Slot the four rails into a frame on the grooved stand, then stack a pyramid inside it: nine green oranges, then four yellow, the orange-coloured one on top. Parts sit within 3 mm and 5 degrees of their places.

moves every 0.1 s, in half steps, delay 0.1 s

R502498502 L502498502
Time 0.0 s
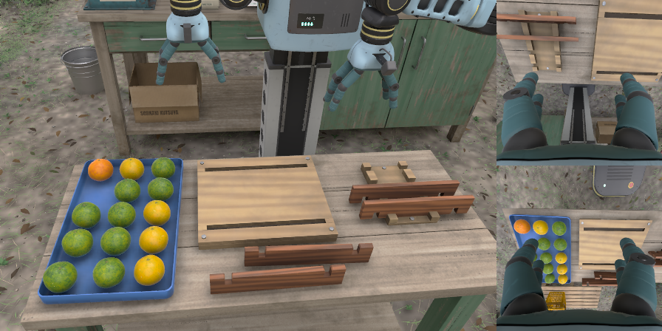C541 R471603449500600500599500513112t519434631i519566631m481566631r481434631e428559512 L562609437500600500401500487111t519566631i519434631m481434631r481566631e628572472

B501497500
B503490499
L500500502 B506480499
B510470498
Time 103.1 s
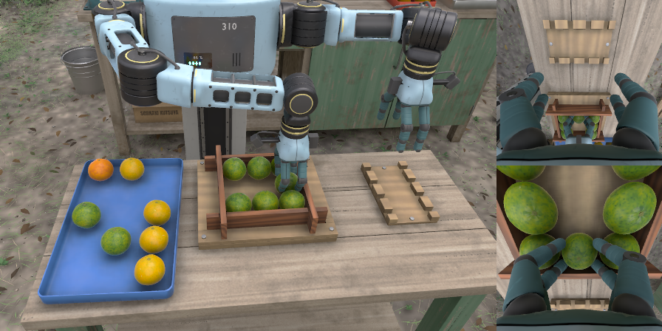C541 R527655424500600500489500599036t519474630i519526630m481526631r481474631e451595429 L584622430500600500511500401099t519558631i519442631m481442631r481558631e607592499

hold
Rt500503500i500494499m500494499r500506499
R498494502t500501500i500501500m500501500r500501500
R498490502t500498500i500502500m500502500r500498500
R496482501t500496500i500504500m500504500r500496500
R494464501t500490500i500509500m500509500r500490500
R484446497
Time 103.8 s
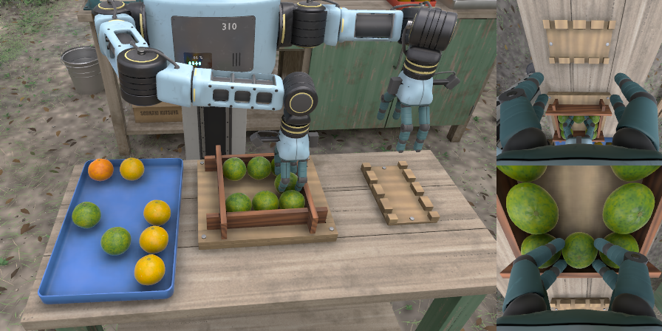C541 R527653424500600500489500599043t519471631i519529631m481530631r481471631e450593429 L584622430500600500511500401099t519558631i519442631m481442631r481558631e607592499

R456436484r500494500
R423438469
R393460454
R375486446
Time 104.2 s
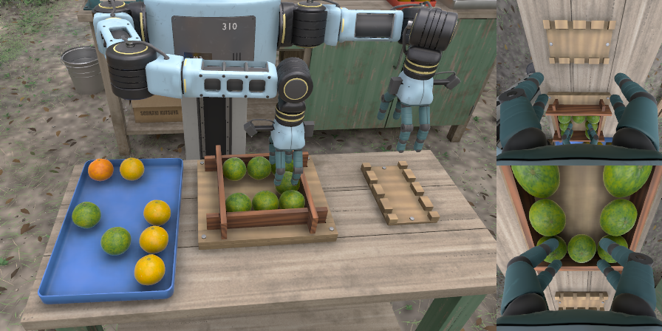C541 R520644421500600499489501599057t519463631i519537631m481537631r481463631e440589425 L584622430500600500511500401099t519558631i519442631m481442631r481558631e607592499

R365506442
R363514441
R362516439
R362518441
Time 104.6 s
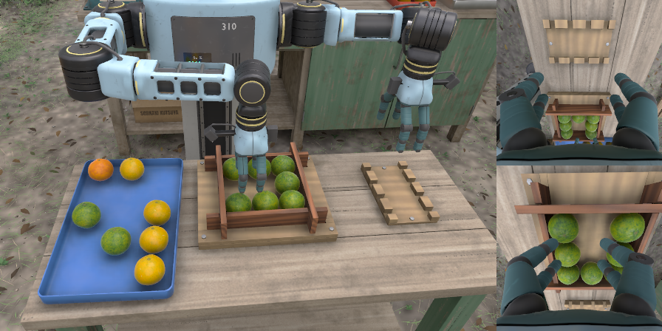C541 R502644412501600499489501599058t519463631i519537631m481537631r481463631e425589423 L584622430500600500511500401099t519558631i519442631m481442631r481558631e607592499

R360518440
R360518440
R362518439
R362516439
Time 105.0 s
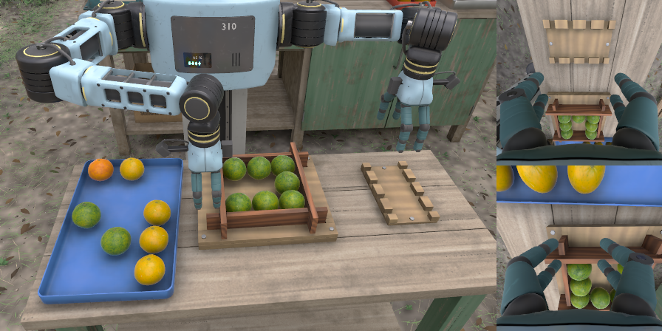C541 R480646402500600500489500599058t519463631i519537631m481537631r481463631e406591424 L584622430500600500511500401099t519558631i519442631m481442631r481558631e607592499

R362516441
R363516441
R367516444
R375516446
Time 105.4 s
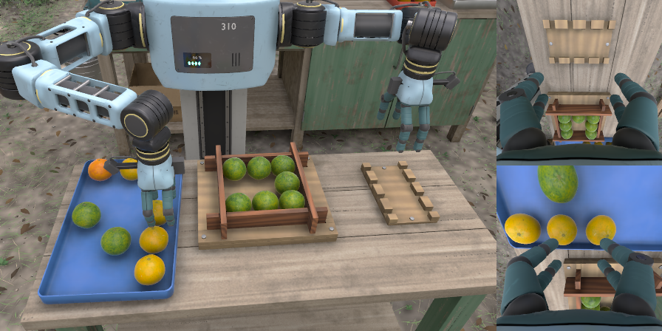C541 R455650391500600500489500599058t519463631i519537631m481537631r481463631e387593431 L584622430500600500511500401099t519558631i519442631m481442631r481558631e607592499

R397512457
R423510467
R453508481
R477508493
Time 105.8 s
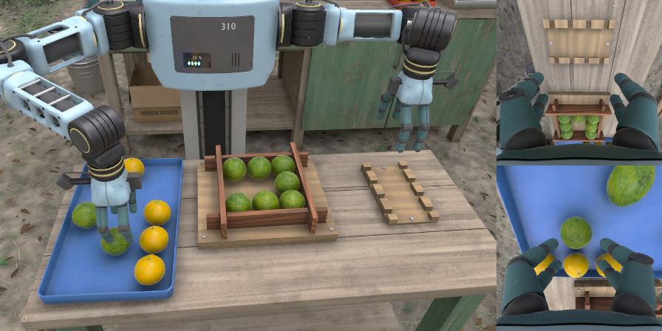C541 R440652384500600500489500599058t519463631i519537631m481537631r481463631e382594435 L584622430500600500511500401099t519558631i519442631m481442631r481558631e607592499

hold
hold
R498500502
hold
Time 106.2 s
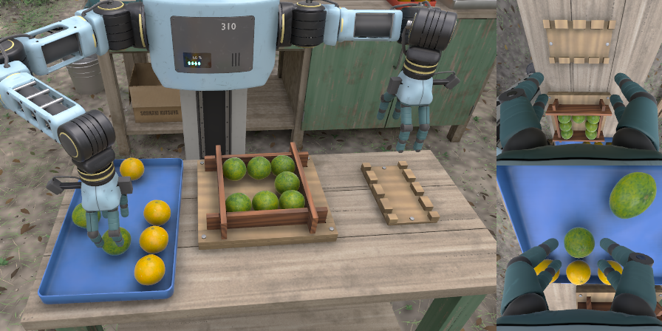C541 R437653383500600500489500599058t519463631i519537631m481537631r481463631e381595435 L584622430500600500511500401099t519558631i519442631m481442631r481558631e607592499

hold
R500512502t500505501i500495501m500495501r500505500
R500526502e502506498
R500540502t500505500i500495500m500495500r500505500e502508498
R500542502t500505500i500495500m500495500r500505500
R498534502t500505500i500495500m500495500r500505500
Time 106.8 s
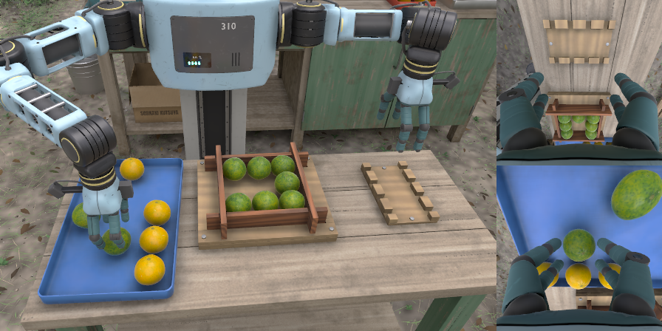C541 R437656383500600500489500599049t519468631i519533631m481533631r481467631e381595435 L584622430500600500511500401099t519558631i519442631m481442631r481558631e607591499

R500522502t500505500i500495500m500495500r500505500
R500512502t500505500i500495500m500495500r500505500
Rt500501500i500499500m500499500r500501500
Rt500504499i500494499m500494499r500505499
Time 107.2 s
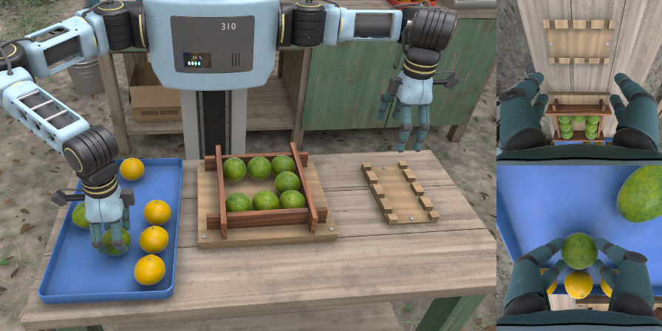C541 R437660383500600500489500599040t519472631i519529631m481529631r481472631e381597435 L584622430500600500511500401099t519558631i519442631m481442631r481558631e607592499

Rt500507498i500488497m500489497r500511497
Rt500509497i500485496m500485496r500514496
hold
R498492502t499508498r500512497
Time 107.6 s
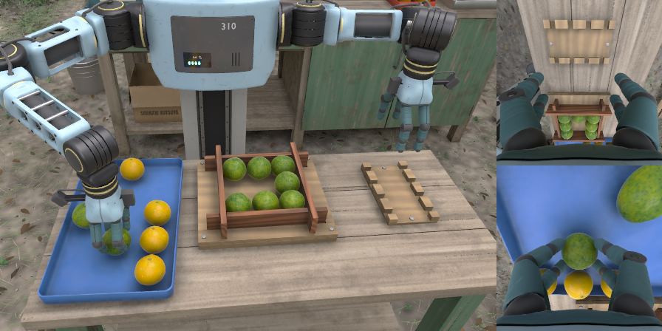C541 R437661383500600500489500599037t519474630i519527631m481527631r481474631e381597435 L584622430500600500511500401099t519558631i519442631m481442631r481558631e607592499

R497472503m500487497
R501442504t500506499i500489498m500490498r500509498
R505410507t500505499i500492498m500492498r500507498
R525396518
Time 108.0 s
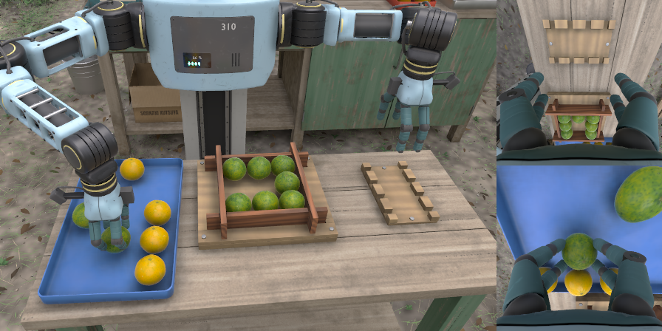C541 R437657383500600500489500599036t519474630i519527631m481526631r481474630e381596435 L584622430500600500511500401099t519558631i519442631m481442631r481558631e607592499

R554406534t500506499i500490498m500490498r500509498
R582430553t500507499i500489498m500489498r500511498
R605458564t500508499i500487497m500487497r500512498
R615478573
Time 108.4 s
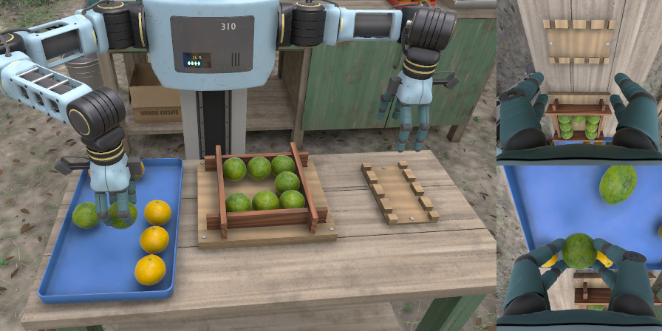C541 R444642387500600499489501599037t519474630i519527631m481526631r481474630e383590434 L584622430500600500511500401099t519558631i519442631m481442631r481558631e607592499

R619488575r500512497e565486467
R620492578e573488467
R620492578e581484469
R620494578
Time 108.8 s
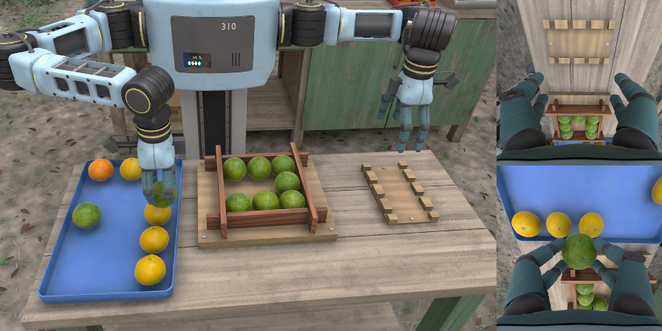C541 R463639399499600499489501599036t519474631i519527631m481526631r481474631e393588429 L584622430500600500511500401099t519558631i519442631m481442631r481558631e607591499

R620494578
R620494576
R620496576
R604516568
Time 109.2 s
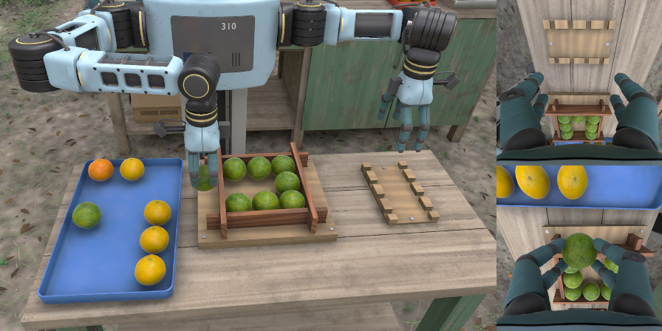C541 R483639411499600499489500599036t519474631i519527631m481526631r481474631e408586424 L584622430500600500511500401099t519558631i519442631m481442631r481558631e607591499

R574548553
R540570533
R513572517
R498562508
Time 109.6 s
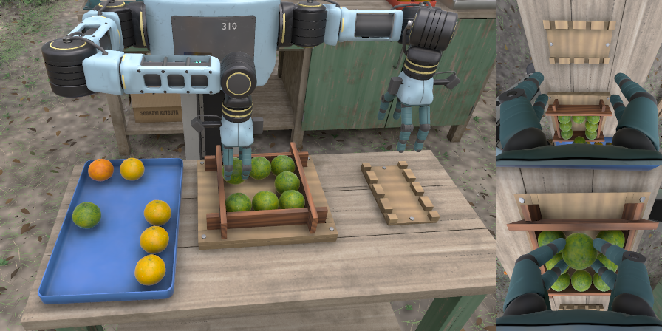C541 R498646420499600500489500599036t519474631i519527631m481526631r481474631e421590423 L584622430500600500511500401099t519558631i519442631m481442631r481558631e607591499

R493550503
R494536501500500498500
R496520501
hold
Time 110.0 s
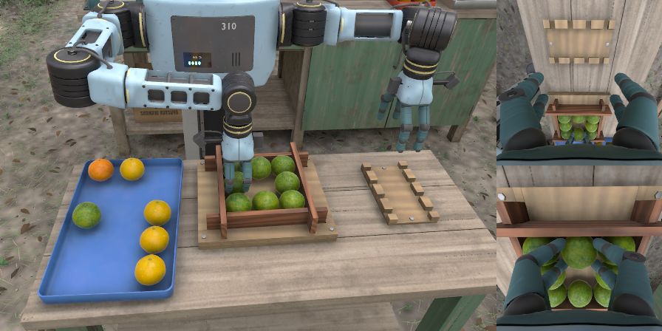C541 R497654420500600500489500599036t519474631i519527631m481526631r481474631e421593422 L584622430500600500511500401099t519558631i519442631m481442631r481558631e607591499

hold
hold
R496496501
R496494501
hold
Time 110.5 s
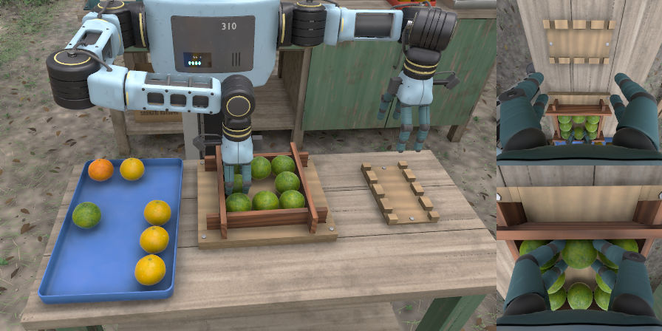C541 R497655420500600500489500599036t519474631i519527631m481526631r481474631e421593422 L584622430500600500511500401099t519558631i519442631m481442631r481558631e607591499

R495496503
R495500503
R495502503
hold
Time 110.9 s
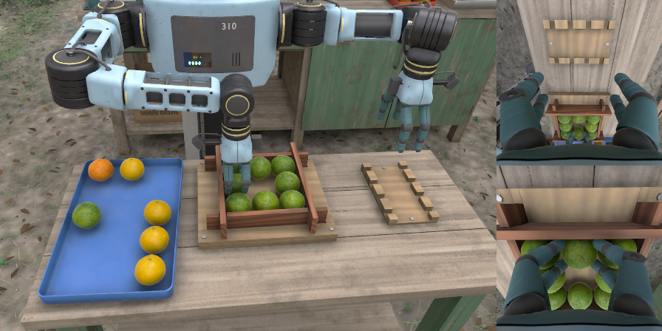C541 R497654420500600500489500599036t519474631i519527631m481526631r481474631e420593422 L584622430500600500511500401099t519558631i519442631m481442631r481558631e607591499

hold
R498500502
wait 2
R498498502t500504499i500494499m500494499r500506499
R498494502t500499500i500499500m500501500r500499500
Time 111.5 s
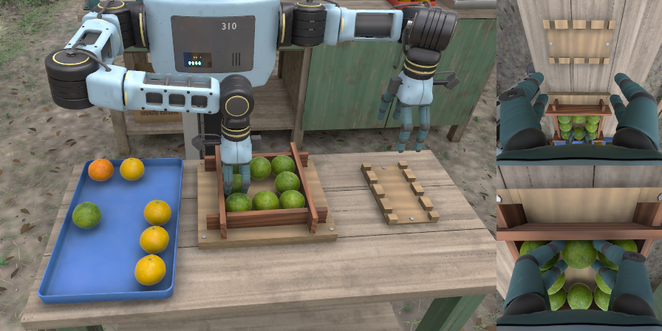C541 R497655420500600500489500599036t519474631i519527631m481526631r481474631e420593422 L584622430500600500511500401099t519558631i519442631m481442631r481558631e607591499

R498490502t500498500i500502500m500502500r500498500
R498484502t500496500i500504500m500504500r500496500
R496466501t500490500i500510500m500510500r500490500
R490450500i500509500m500509500
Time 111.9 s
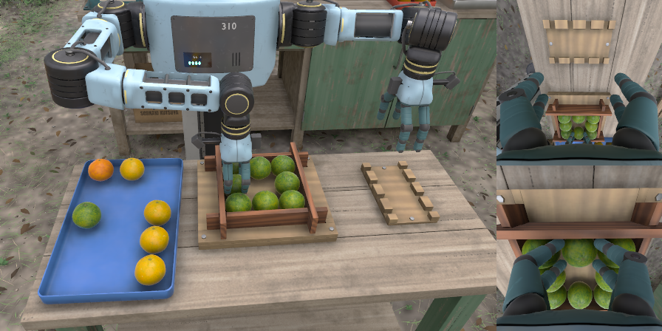C541 R497653420500600500489500599042t519471631i519530631m481529631r481471631e420593422 L584622430500600500511500401099t519558631i519442631m481442631r481558631e607591499

R459448493i500506500m500506500
R422460483r500497500
R387480473
R368498469
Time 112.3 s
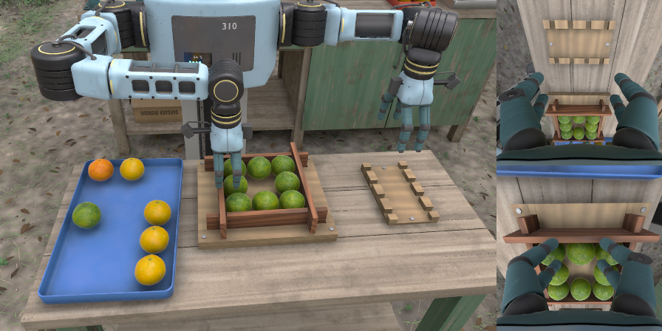C541 R490646419500600500489500599057t519463631i519537631m481537631r481463631e415589423 L584622430500600500511500401099t519558631i519442631m481442631r481558631e607591499

R362508467
R360512467
R360514467
R358514467
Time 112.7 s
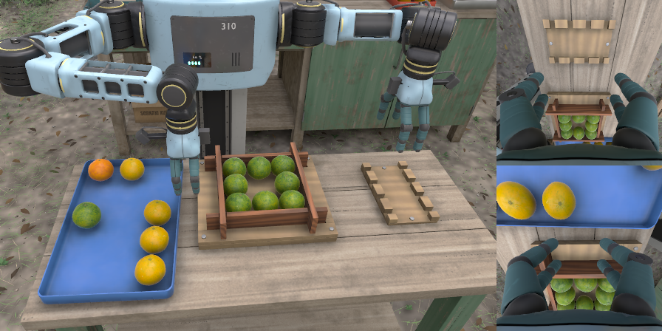C541 R468647413501600500489500599058t519463631i519537631m481537631r481463631e395590428 L584622430500600500511500401099t519558631i519442631m481442631r481558631e607591499

R358516467
R356516466e406502571
R358514467 Le500500500
R360514467
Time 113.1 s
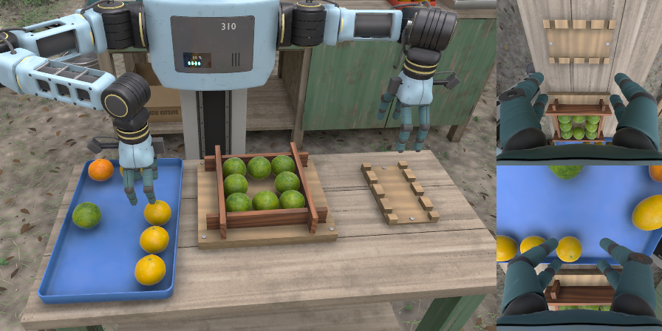C541 R445649407501600500489500599058t519463631i519537631m481537631r481463631e377592438 L584622430500600500511500401099t519558631i519442631m481442631r481558631e607592499

R366512468
R373514470
R396510477
R424508483
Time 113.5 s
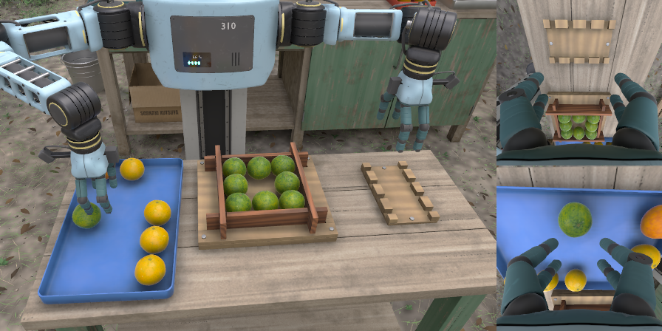C541 R424651402501600500489500599058t519463631i519537631m481537631r481463631e366592450 L584622430500600500511500401099t519558631i519442631m481442631r481558631e607591499

R455506490
R479506495
hold
hold
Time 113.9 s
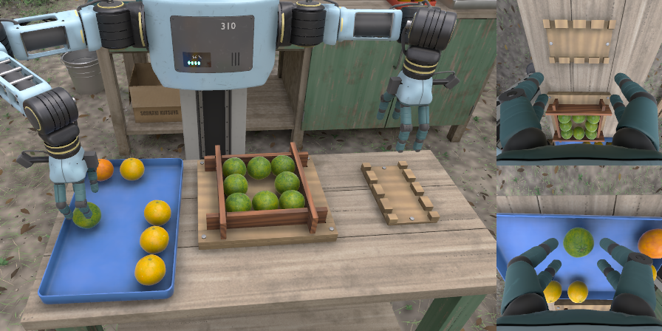C541 R417653400500600500489500599058t519463631i519537631m481537631r481463631e363593455 L584622430500600500511500401099t519558631i519442631m481442631r481558631e607591499

hold
hold
R500514502t499505500i500495500m500495500r500505500
R500526500
R500540500t500505500i500495500m500495500r500505500
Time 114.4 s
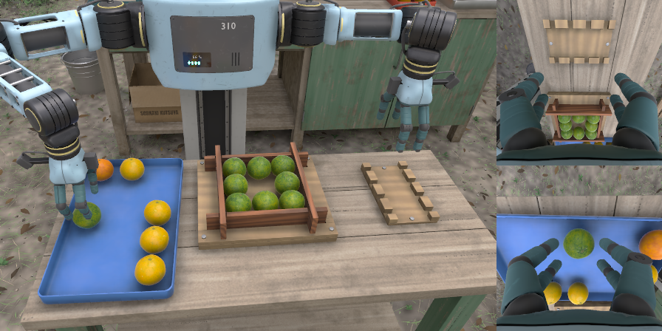C541 R417654400500600500489500599054t519465631i519535631m481535631r481465631e363593455 L584622430500600500511500401099t519558631i519442631m481442631r481558631e607591499

R500542500t500505500i500495500m500495500r500505500
R500534502t500505500i500495500m500495500r500505500
R500524502t500505500i500495500m500495500r500505500
Rt500505500i500495500m500495500r500505500
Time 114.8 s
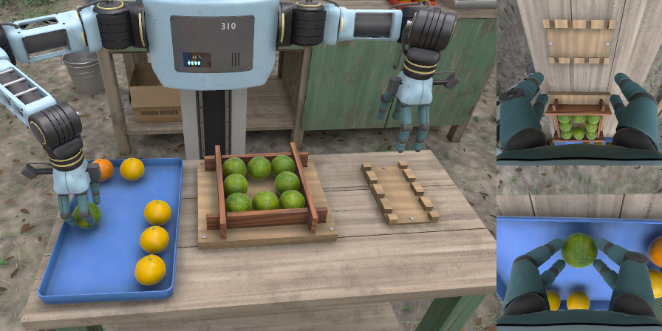C541 R417660400500600500489500599041t518472631i519529631m481529631r481471631e363595454 L584622430500600500511500401099t519558631i519442631m481442631r481558631e607591499

Rt500501500i500499500m500499500r500501500
Rt500503500i500493499m500493499r500506499
Rt500507498i500488497m500488497r500511497
Rt500509497i500485496m500485496r500514496
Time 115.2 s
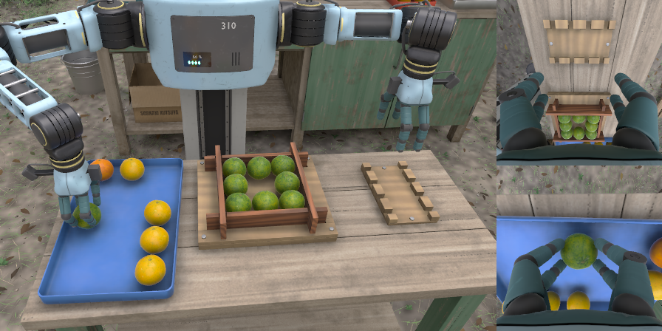C541 R417660400500600500489500599040t519472631i519528631m481528631r481472631e363595454 L584622430500600500511500401099t519558631i519442631m481442631r481558631e607591499

hold
R500492502t500508498i500487497m500487497r500512497
R500472502t500507499
R502438502
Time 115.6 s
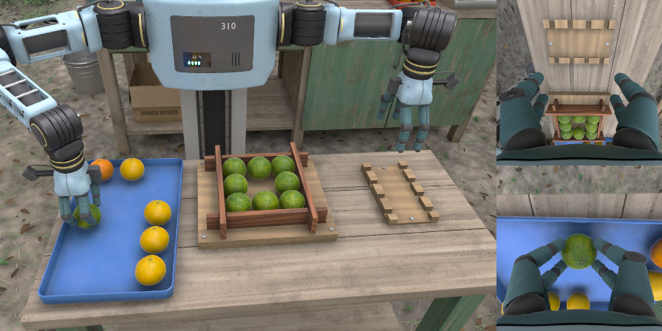C541 R417660400500600500489500599036t519474630i519527631m481527631r481474630e363595454 L584622430500600500511500401099t519558631i519442631m481442631r481558631e607591499

R507404504
R532394511
R567406519
R603432527
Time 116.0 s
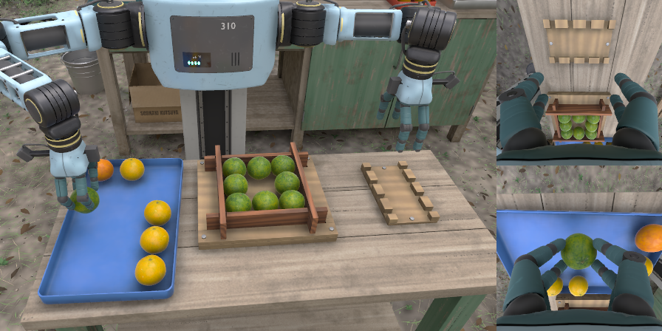C541 R419646401500600500489500599036t519474631i519526631m481526631r481474630e363593454 L584622430500600500511500401099t519558631i519442631m481442631r481558631e607591499

R626456532
R638474535e570478425
R642484535e582476424
R643488538e590480426
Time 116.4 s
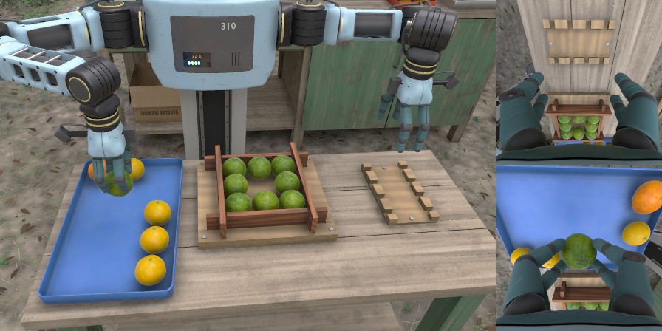C541 R439639405500600500489500599036t519474631i519526631m481526631r481474630e371589444 L584622430500600500511500401099t519558631i519442631m481442631r481558631e607591499

R643490538e602484428
R643488538e609488434
R644490536e615488442
R644490536e626486450
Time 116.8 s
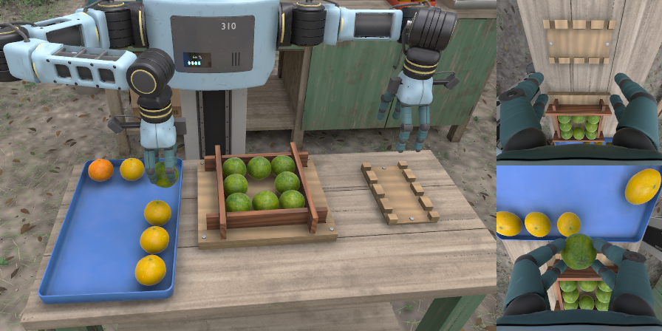C541 R462637410499600500489500599036t519474631i519526631m481526631r481474630e387586432 L584622430500600500511500401099t519558631i519442631m481442631r481558631e607591499

R646490536
R645488538
R643488538
R641494537
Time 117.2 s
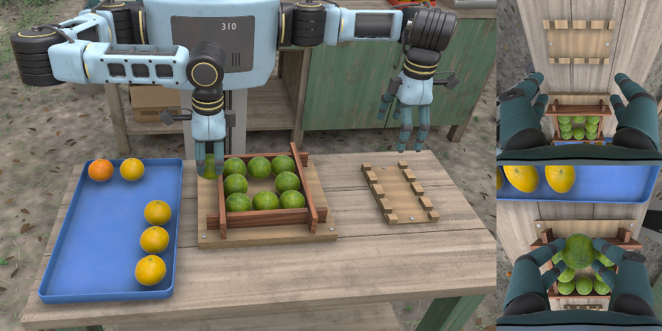C541 R486636416499600500489500599036t519474631i519526631m481526631r481474630e408584425 L584622430500600500511500401099t519558631i519442631m481442631r481558631e607591499

R640504535
R620530531
R587566523
R550586513
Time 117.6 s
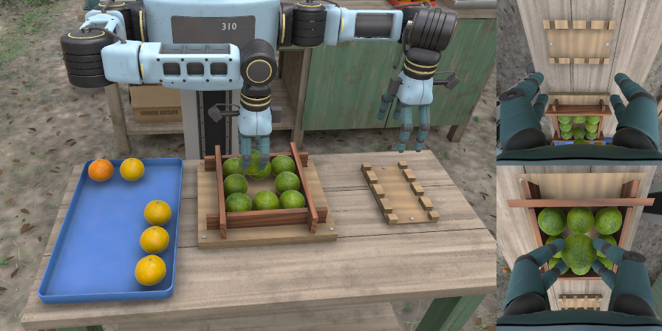C541 R508638421499600500489499599036t519474631i519526631m481526631r481474630e429583424 L584622430500600500511500401099t519558631i519442631m481442631r481558631e607591499

R521586507
R506570501
R500556500
R498538502
